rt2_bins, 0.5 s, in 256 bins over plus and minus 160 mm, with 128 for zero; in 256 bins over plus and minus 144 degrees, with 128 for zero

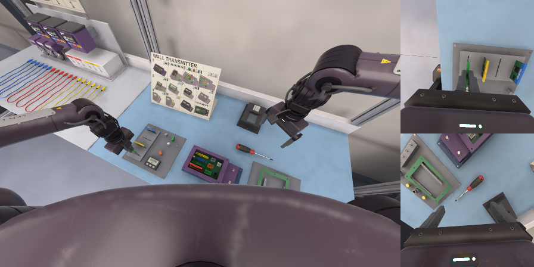R 385 -288 234, 0 0 -100, 87 50 0, 110. L 380 349 78, 0 0 -100, 91 -41 0, 5. Base. Head 0 60. Camera 122 1 694, 49 0 -87, 0 -100 0

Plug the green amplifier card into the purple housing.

0 128 128 128 128 128 128 0 118 73 168 128 128 128 255 128 128 128 128 128
